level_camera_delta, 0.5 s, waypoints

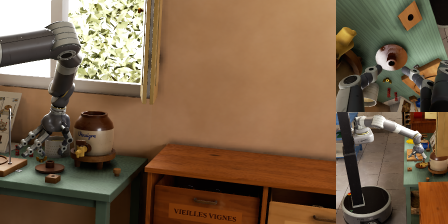R -448 511 1870, -17 97 19, -81 -3 -58, 51, tips 0 -38 176, 30 122 159, 0 36 178, -30 125 157. Camera 1320, 1 17 99, 100 -6 0

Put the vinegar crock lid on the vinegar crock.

R492547512501501500496t500502500i500502498m500498500r500500500
